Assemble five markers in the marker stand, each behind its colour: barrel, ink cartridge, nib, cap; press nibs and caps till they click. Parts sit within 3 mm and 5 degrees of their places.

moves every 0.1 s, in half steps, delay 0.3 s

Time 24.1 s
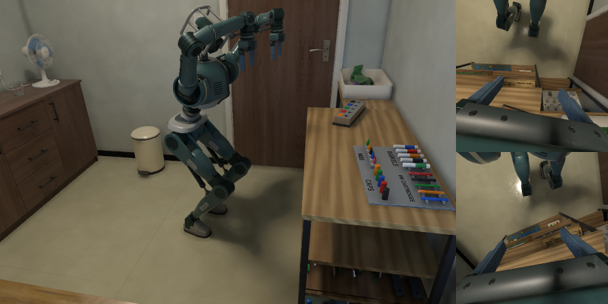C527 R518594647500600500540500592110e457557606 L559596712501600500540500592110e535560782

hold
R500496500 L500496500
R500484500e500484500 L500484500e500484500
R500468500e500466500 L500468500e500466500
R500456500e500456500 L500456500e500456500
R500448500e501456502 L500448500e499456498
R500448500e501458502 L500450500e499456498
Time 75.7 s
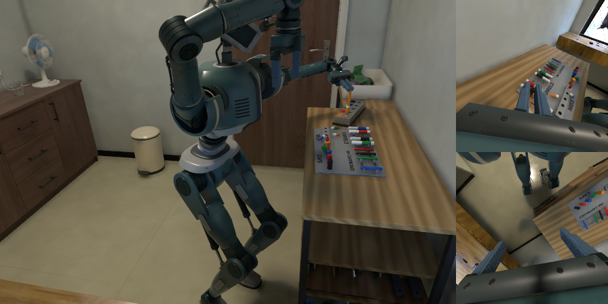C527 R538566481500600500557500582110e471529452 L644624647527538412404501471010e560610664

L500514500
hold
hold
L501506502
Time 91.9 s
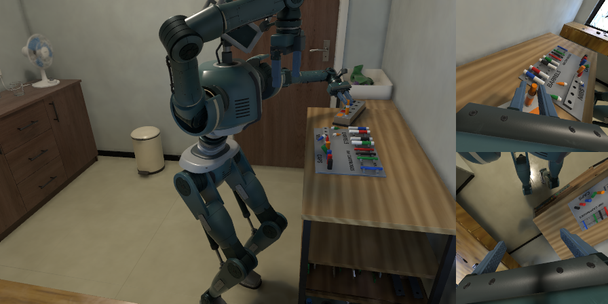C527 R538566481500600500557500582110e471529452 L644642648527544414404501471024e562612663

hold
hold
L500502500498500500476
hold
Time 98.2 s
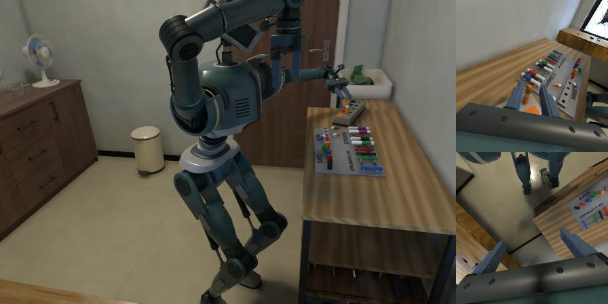C527 R538566481500600500557500582110e471529452 L640635652525541412404501473032e561611663

L378522493548532506500e395454524
L379522491547532501500e397446518
L379520491546532499500e395446507
L385518492544530498500e398450497
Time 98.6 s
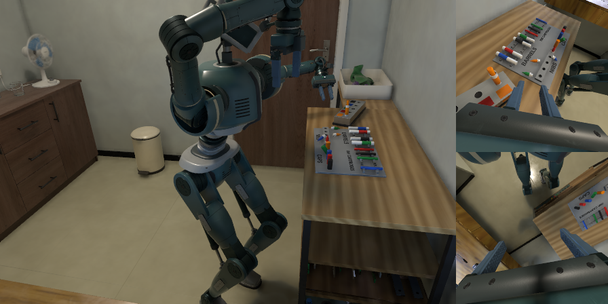C527 R538566481500600500557500582110e471529452 L612639652504571430400501496032e538606670

L404516495538526497500e414466491
L431512495528520496500e437486489
L464506497513510497500
hold
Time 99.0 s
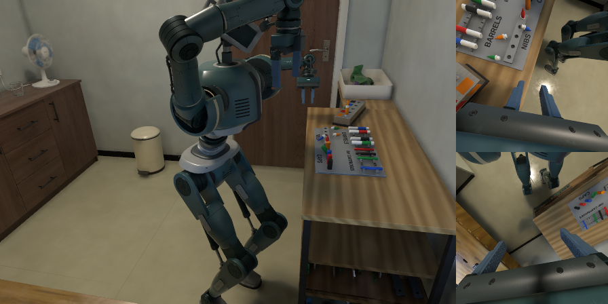C527 R538566481500600500557500582110e471530453 L589643651493590457401501517032e517596670

L498502500500502502500
hold
L505500497500498500500
L527504484509482498500
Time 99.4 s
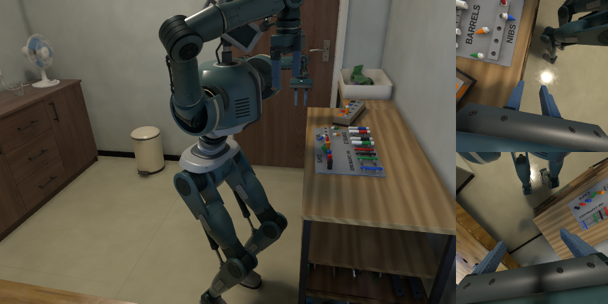C527 R538566481500600500557500582110e471529452 L584644651493593463402501522032e512596669

L552508472517466498500
L574512460525452500500e555486511
L588512454529442501500e577484513
L591512448530438503500e602476511
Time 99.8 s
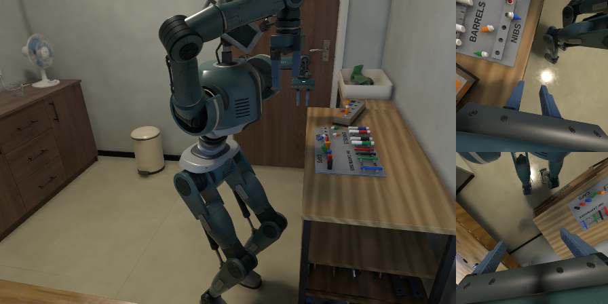C527 R538566481500600500557500582110e471529452 L588645648496594467401501513032e513595670

L589512448529438507500e623476501
L587510449528438511500e639486489
L587510449528436513500e647492472
L585510449527436517500e651500457
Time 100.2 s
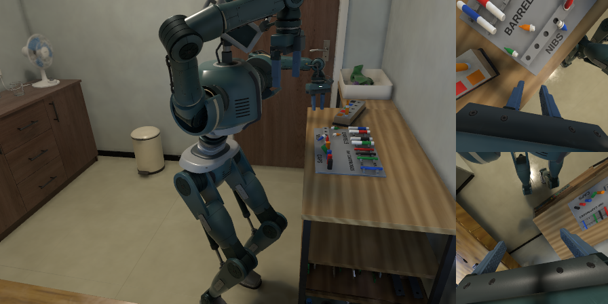C527 R538566481500600500557500582110e471529452 L606647638503599487404500472032e530591672

L583510446524438520500
L584508444521438522500
L580510441519438523500
L576512442515440524500
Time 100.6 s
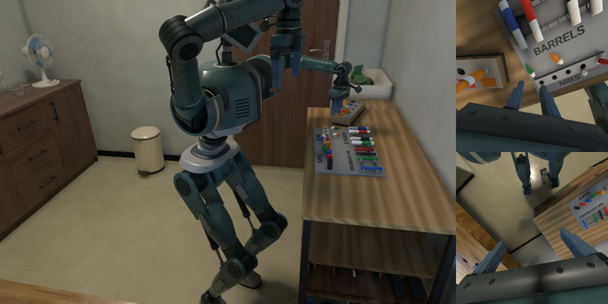C527 R538566481500600500557500582110e471529452 L624649627492599507427499432032e561589666

L572514443511444523500
L551530459508460516500
L530548477504478507500
L512540493501492502500
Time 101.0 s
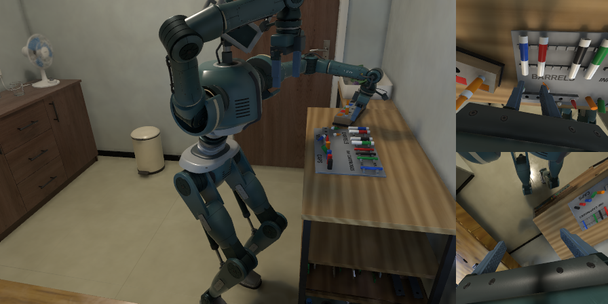C527 R538566481500600500557500582110e471529452 L641652614470595510465499406032e589592647

L504518499500498500500
hold
hold
hold
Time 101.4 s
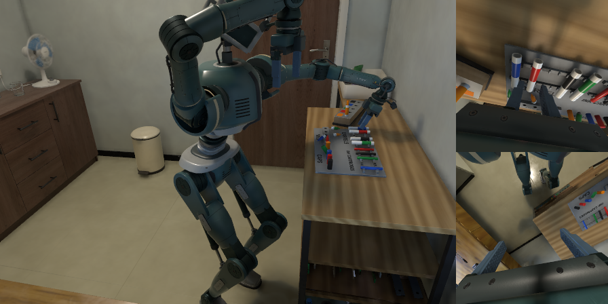C527 R538566481500600500557500582110e471529452 L647659610462592508480500402032e599596634

hold
hold
L500498502
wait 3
L500518498
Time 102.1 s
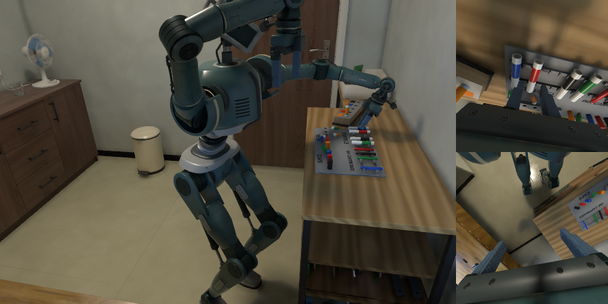C527 R538566481500600500557500582110e471529452 L647659610462592508480500402032e599596634

L500534498
L500538498
L500532500500500500468
L500520500
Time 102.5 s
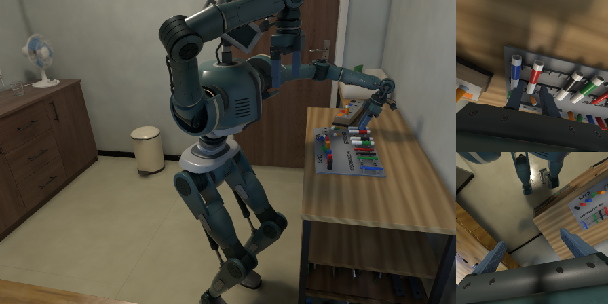C527 R538566481500600500557500582110e471529452 L647662610462592508479500402032e599596634

hold
hold
hold
hold
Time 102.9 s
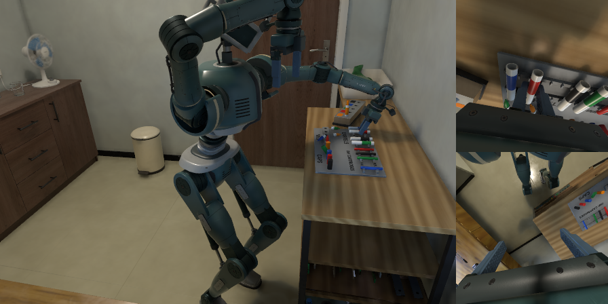C527 R538566481500600500557500582110e471529452 L647667609462592508479500402017e599599632

L500494502
L500468502
L500436500
L500412498
L500402500
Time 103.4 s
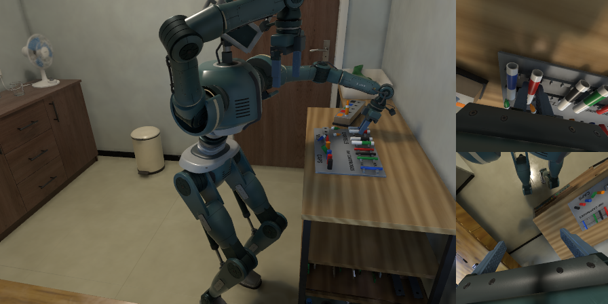C527 R538566481500600500557500582110e471529452 L647666610462592508480500402016e599599633

L500398502
Re500500502 L498400500e500466502
L498408500e499454498
L500416500500500500500e499442496
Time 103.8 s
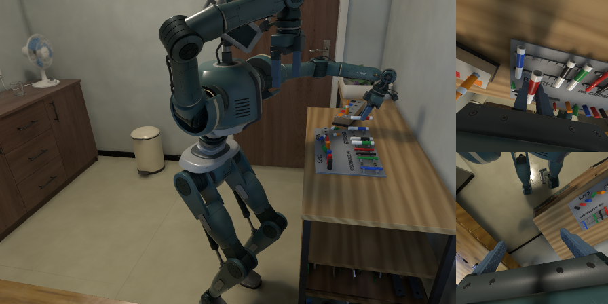C527 R538566481500600500557500582110e471529452 L647647610463592508480500402016e598594635

L503426511498504491500e485442511
L506436532494512474500
L507456553488518458500
L510488566484522449500
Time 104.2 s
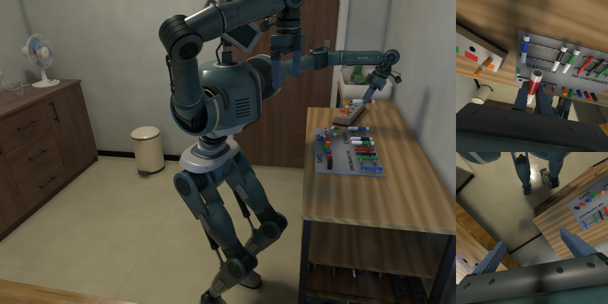C527 R538566481500600500557500582110e470529453 L647627610464593508479500402016e598584635

L511512571480526446500
L511518571477526443500
L510514568473526444500
L508510568470526445500
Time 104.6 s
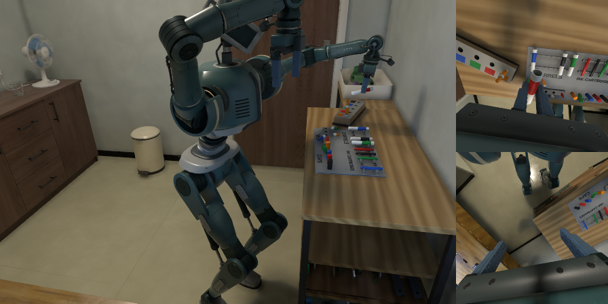C527 R538566481500600500557500582110e471530453 L649620622496600501465500406016e587584649

L508510566468526447500e407576533
L507510565465526448500e420580515
L505508565465526450500e438576501
L505508565462526452500e459566492
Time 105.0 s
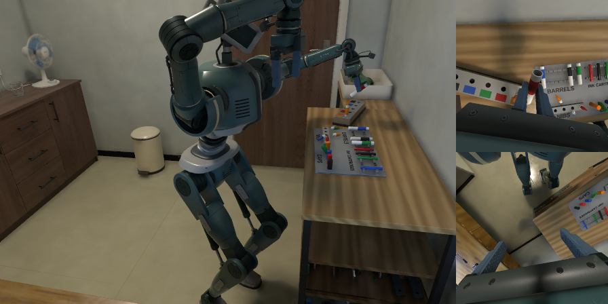C527 R538566481500600500557500582110e470529453 L651623639539589474445499416016e561604665

L503512563460524455500e483558484
L500524560459524459500e507548479
L499542547467520467500e520534478
L500562527482512481500e517526482
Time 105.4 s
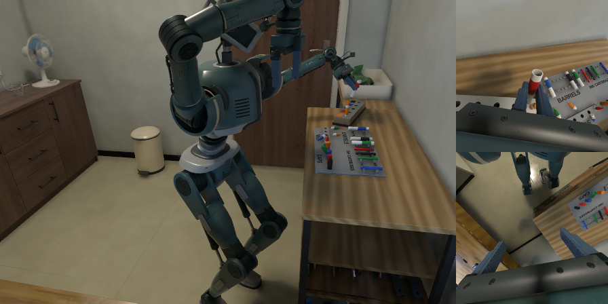C527 R538566481500600500557500582110e470529453 L652625651556563447432500427016e553616665

L500572510494506492500
L499570504499502498500
L500552502
L500524500
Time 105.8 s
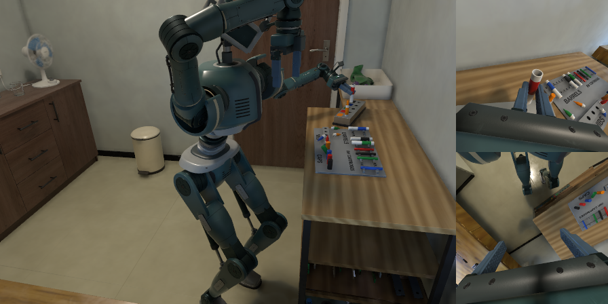C527 R538566481500600500557500582110e470529453 L652635660559539429423500436016e555624660

hold
L500500500
hold
L500504500
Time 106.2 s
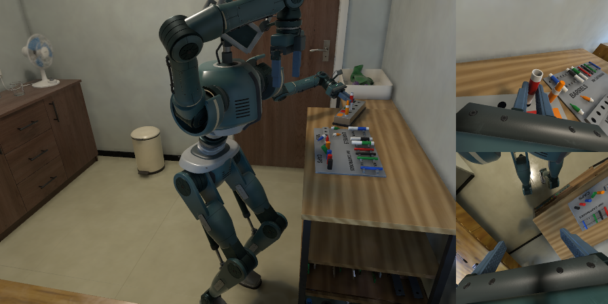C527 R538566481500600500557500582110e470529453 L652644660559538429423500436016e556627659

L500510498
L500516498
L500520500
L500520500
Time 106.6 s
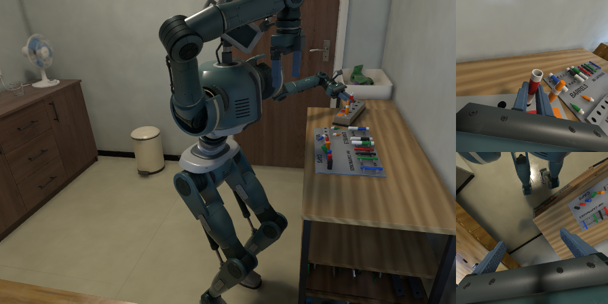C527 R538566481500600500557500582110e470529453 L652645660559538429423500436016e556627659

hold
hold
hold
L500514500
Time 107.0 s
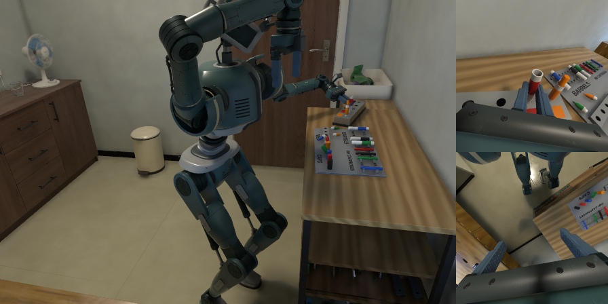C527 R538566481500600500557500582110e470529453 L652648660559538429423500436016e556628658

L500530500
L500536500
L500530500
L500518500
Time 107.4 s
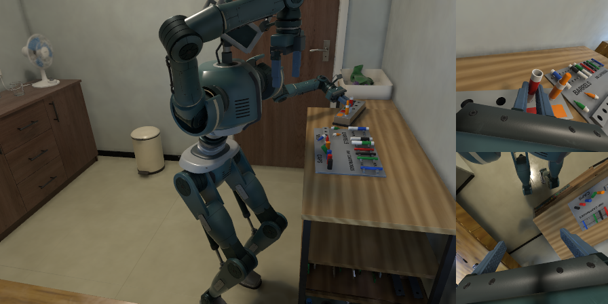C527 R538566481500600500557500582110e470529453 L652651660559538429423500436016e557629657

hold
hold
L500502500500500500513
hold
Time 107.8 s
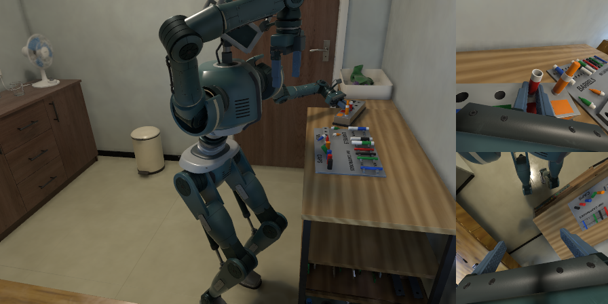C527 R538566481500600500557500582110e470529453 L652655660559538429423500436016e557630656

hold
hold
L491490512
L473474533
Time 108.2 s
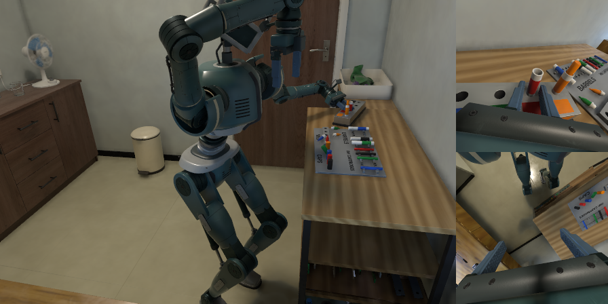C527 R538566481500600500557500582110e470529453 L652656660559538429423500436029e557630656

L468446531e478488515
L477414503e469492515
L491396471501500502500e466492514
L500392449503498503500e471488516
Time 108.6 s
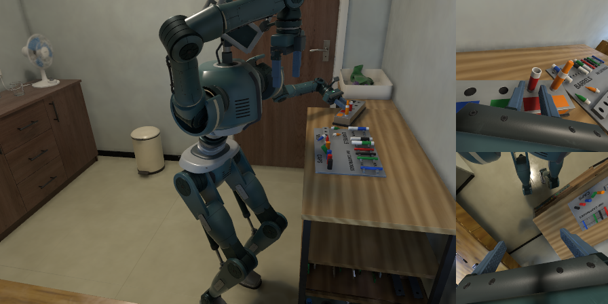C527 R538566481500600500557500582110e470529453 L648650665559538429423500436029e555628659

L506416427512494511500e472486514
L506456407525486523500e469478517
L505488394535480533500e483464520
L505502386538476540500e511444521
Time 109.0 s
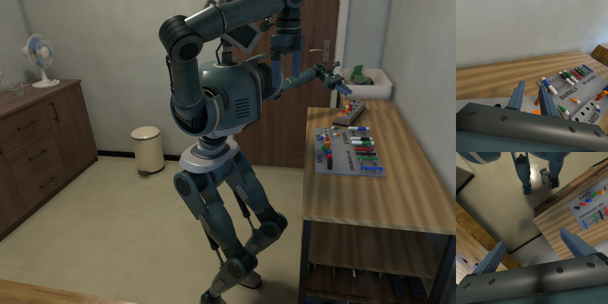C527 R538566481500600500557500582110e470529453 L647629655559544432425500434029e548625662

L506508384537476544500e545428517
L504510384534476545500e579416505
L500510383534474547500e606406487
L500506383531474549500e627404461
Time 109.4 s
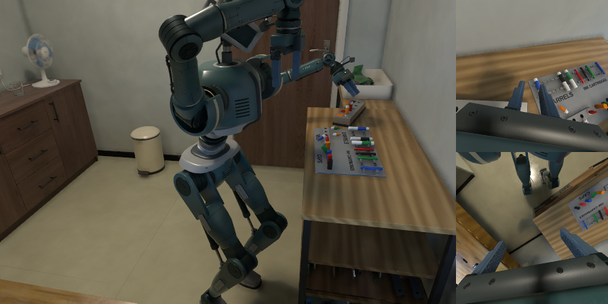C527 R538566481500600500557500582110e470529453 L648628631551575458437500423029e550614666

L498506382529474550500
L498502384526474552500
L496502382524474553500
L497498378522474553500
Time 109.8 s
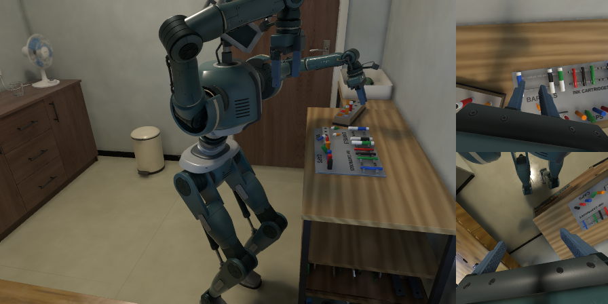C527 R538566481500600500557500582110e470529453 L648630605525596486452500412029e576593658

L497504378520476552500
L496514382516478551500
L498534401510480542500
L498562434505486528500
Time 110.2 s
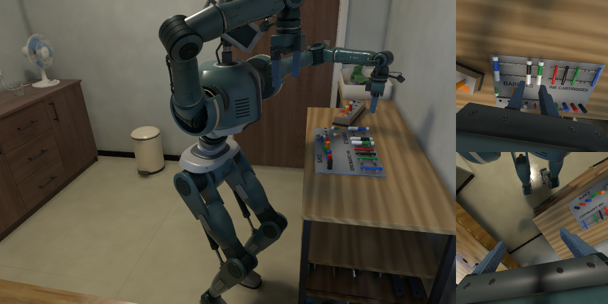C527 R538566481500600500557500582110e470529453 L647631583491600503468500405029e595579638

L500584467502494515500
L500590490
L502584499
L502576500
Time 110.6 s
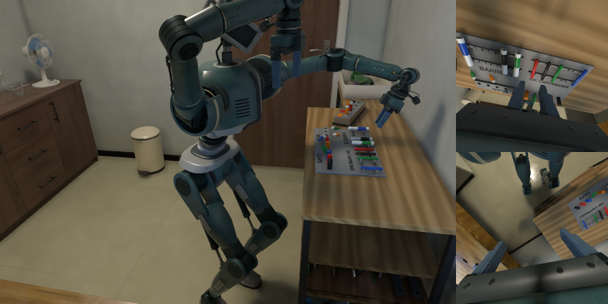C527 R538566481500600500557500582110e470529453 L646643564462592508480500402029e608583606

L502556500
L501528502
L500506500
hold
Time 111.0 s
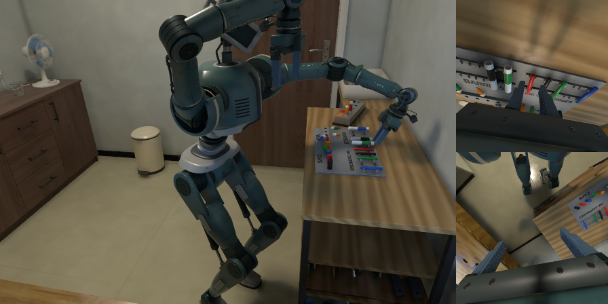C527 R538566481500600500557500582110e470529453 L646658563462592508480500402029e609589604

L500498500
L502506500
L500520500e501502494
L500532500
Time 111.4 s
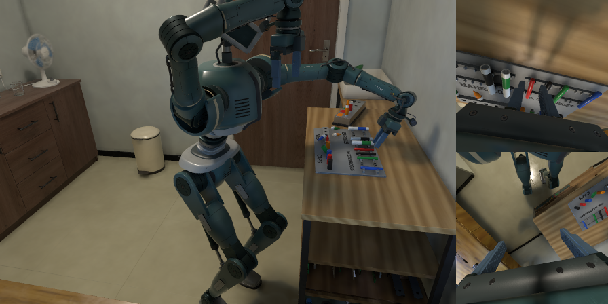C527 R538566481500600500557500582110e470529453 L646660563462592507480500402029e609590604

L500532498
L500526500
L500514500
hold
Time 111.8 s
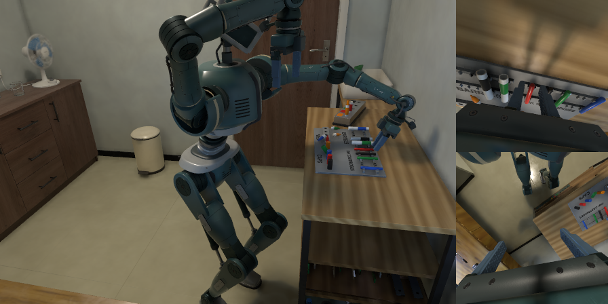C527 R538566481500600500557500582110e470529453 L646665564462592508480500402029e609591603

hold
L500498500500498500471
hold
hold
hold
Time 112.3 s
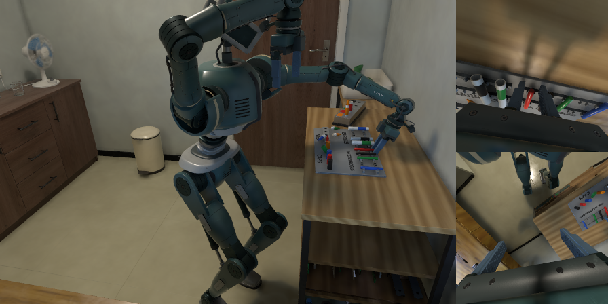C527 R538566481500600500557500582110e470529453 L646668563462592507480500402029e609593602

hold
hold
hold
hold
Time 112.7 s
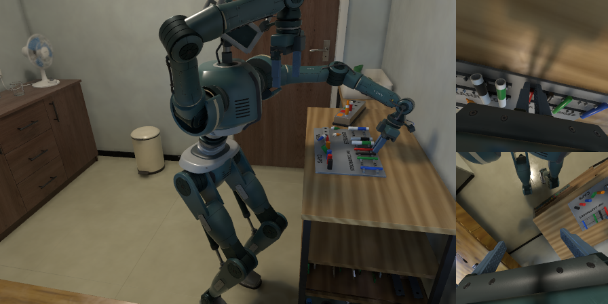C527 R538566481500600500557500582110e470529453 L646668563462592507481500402010e609593602

L500468500
L500432500
L500406500
L500398502
L501396513499502496500
L501402529497506489500
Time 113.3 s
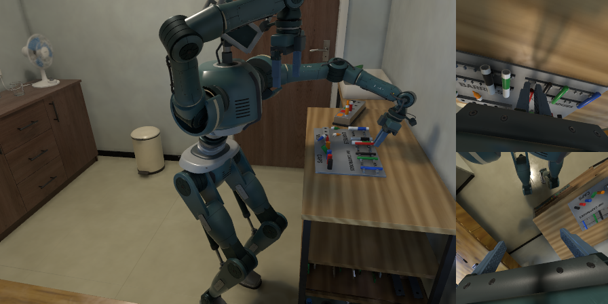C527 R538566481500600500557500582110e470529453 L646658564462592507481500402010e609590604

L505428565494512474500
L509458597490520458500
L511478616485524451500
L510484620481524450500
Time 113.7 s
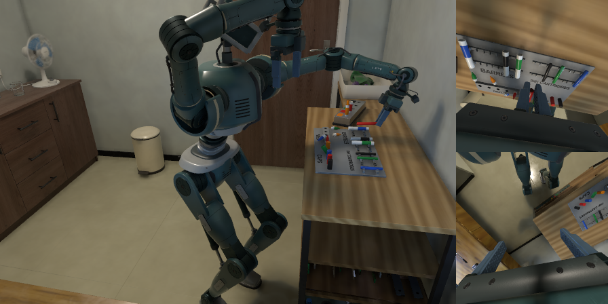C527 R538566481500600500557500582110e470529453 L647636568469595506478499402010e607580611

L508486617479524450500
L508484617477524449500
L508482617475524451500
L508482617473524452500e382590568
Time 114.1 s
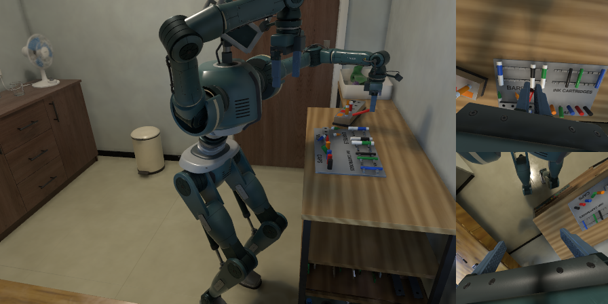C527 R538566481500600500557500582110e470529453 L649631593506600497462499408010e593582642

L506482617472522454500e391594543
L505480614470522455500e406588522
L505478614467524457500e426574507
L502476616465524456500e454564495
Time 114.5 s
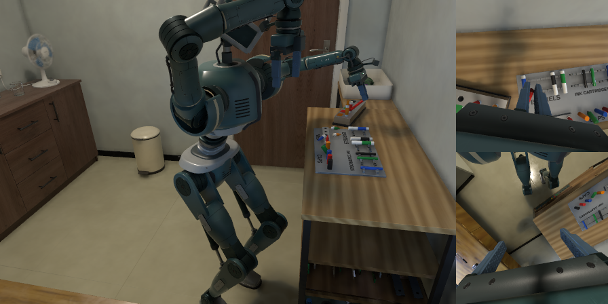C527 R538566481500600500557500582110e470529453 L651627618539588474445500416010e568599663

L503474614463524458500e485548486
L500478609462524462500e514528485
L500496582470518470500e526512488
L499514553482512481500
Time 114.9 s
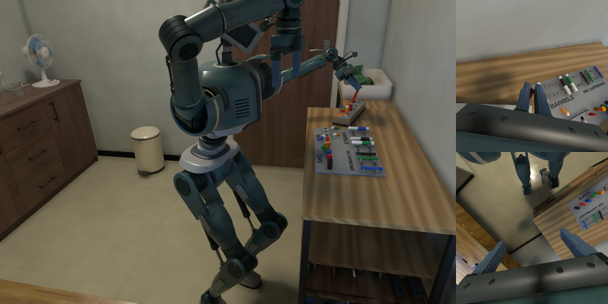C527 R538566481500600500557500582110e470529453 L652621647558558443430499429010e552618664

L500512525492506490500
L501506506
hold
hold
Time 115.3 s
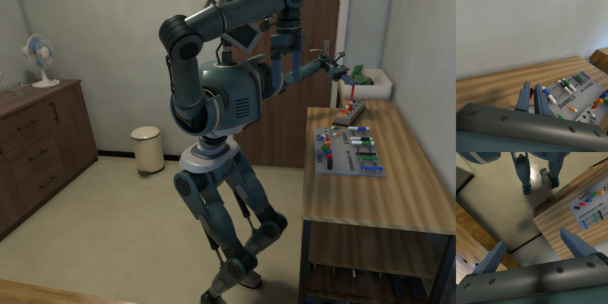C527 R538566481500600500557500582110e470529453 L652621660559538429423500436010e556620662

L500506500
L500512500500500502500
L500516500
L500516500
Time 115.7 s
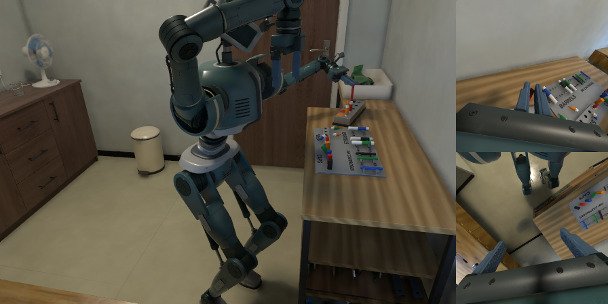C527 R538566481500600500557500582110e470529453 L652622660559538429423500436010e556620662

L500510500
hold
hold
L500520500
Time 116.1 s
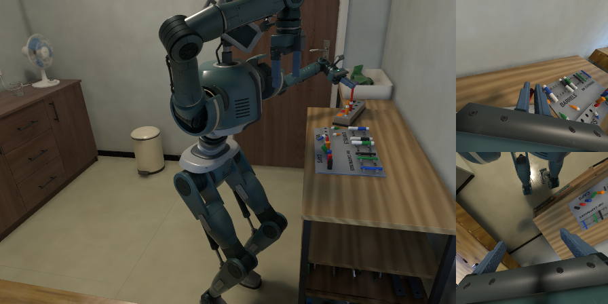C527 R538566481500600500557500582110e470529453 L652625660559538429423500436010e556621662

L500542500
L500552500
L500552500
L500550500e502518490
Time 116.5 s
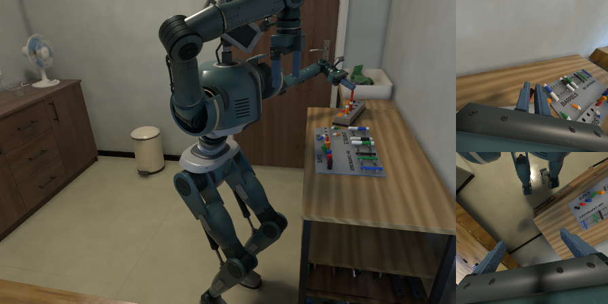C527 R538566481500600500557500582110e470529453 L652629660559538429423500436010e555622661

L500544500502500500514e502518490
L500528500
hold
hold
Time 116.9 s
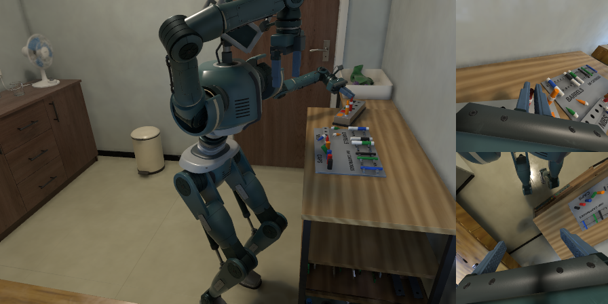C527 R538566481500600500557500582110e470529453 L652639660559538429423500436010e555624660

hold
hold
hold
L498496500
